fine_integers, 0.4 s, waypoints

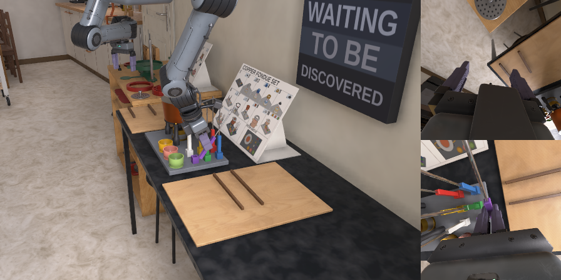R 52 -382 102, 41 0 -91, -22 -97 -10, 10. L 101 429 196, 0 0 -100, 50 -87 0, 94. Base. Camera -572 -1331 633, 51 76 -41, 83 -56 1
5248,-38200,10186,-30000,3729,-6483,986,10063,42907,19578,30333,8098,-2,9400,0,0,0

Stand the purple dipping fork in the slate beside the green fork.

3544,-33570,11074,-28127,3757,-12914,587,10030,42963,19588,30341,8099,-13,9400,-9,9,0
